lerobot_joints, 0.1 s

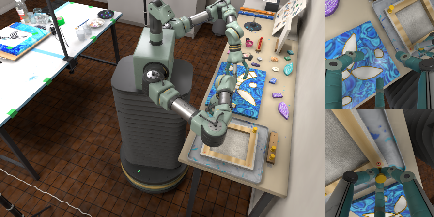R joints 88 45 -86 131 -121 107 124, 364 -159 77, -4 9 -100, -32 94 10, 7, tips 0 -10 145, 9 6 146, -11 7 146. L joints 106 33 -92 118 -108 76 -35, 458 17 190, 22 -41 -89, -24 -90 36, 70, tips 0 43 147, 37 -22 147, -37 -22 147. Torso joints 300. Base. Camera 213 -1077 1074, -10 68 -73, 99 14 0
{"right_j1.pos": 88.2, "right_j2.pos": 45.2, "right_j3.pos": -85.7, "right_j4.pos": 131.3, "right_j5.pos": -120.8, "right_j6.pos": 106.9, "right_j7.pos": 123.5, "right_grip.pos": 5, "right_thumb_x.pos": 0.0, "right_thumb_y.pos": -10.0, "right_thumb_z.pos": 145.3, "right_index_x.pos": 9.4, "right_index_y.pos": 5.6, "right_index_z.pos": 145.9, "right_middle_x.pos": -11.1, "right_middle_y.pos": 6.5, "right_middle_z.pos": 145.6, "left_j1.pos": 106.4, "left_j2.pos": 32.8, "left_j3.pos": -92.0, "left_j4.pos": 118.4, "left_j5.pos": -107.7, "left_j6.pos": 75.7, "left_j7.pos": -34.9, "left_grip.pos": 49, "left_thumb_x.pos": 0.0, "left_thumb_y.pos": 43.5, "left_thumb_z.pos": 146.8, "left_index_x.pos": 37.0, "left_index_y.pos": -21.5, "left_index_z.pos": 146.7, "left_middle_x.pos": -37.0, "left_middle_y.pos": -21.5, "left_middle_z.pos": 146.7, "t1.pos": 300.2, "forward.pos": 0.0, "left.pos": 0.0, "turn_left.pos": 0.0}

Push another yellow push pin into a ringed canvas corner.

{"right_j1.pos": 87.5, "right_j2.pos": 45.2, "right_j3.pos": -86.0, "right_j4.pos": 131.3, "right_j5.pos": -121.2, "right_j6.pos": 106.4, "right_j7.pos": 123.7, "right_grip.pos": 13, "right_thumb_x.pos": 0.0, "right_thumb_y.pos": 11.5, "right_thumb_z.pos": 130.7, "right_index_x.pos": -20.5, "right_index_y.pos": -9.7, "right_index_z.pos": 121.9, "right_middle_x.pos": 17.0, "right_middle_y.pos": -8.6, "right_middle_z.pos": 123.6, "left_j1.pos": 106.4, "left_j2.pos": 32.8, "left_j3.pos": -92.0, "left_j4.pos": 118.4, "left_j5.pos": -107.7, "left_j6.pos": 75.7, "left_j7.pos": -34.9, "left_grip.pos": 50, "left_thumb_x.pos": 0.0, "left_thumb_y.pos": 44.3, "left_thumb_z.pos": 147.0, "left_index_x.pos": 37.2, "left_index_y.pos": -22.0, "left_index_z.pos": 147.0, "left_middle_x.pos": -37.2, "left_middle_y.pos": -22.0, "left_middle_z.pos": 146.9, "t1.pos": 300.3, "forward.pos": 0.0, "left.pos": 0.0, "turn_left.pos": 0.0}
